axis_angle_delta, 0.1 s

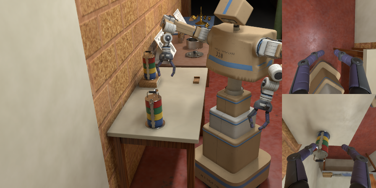R 479 -194 1015, 29 25 -92, -65 76 0, 69, tips 0 -43 146, 0 43 147. L 385 437 860, 43 4 -90, 64 -71 28, 25, tips 0 21 145, 0 -20 146. Base. Camera 1558 1142 1722, -49 -75 -44, -81 58 -9

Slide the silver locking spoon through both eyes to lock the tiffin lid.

done
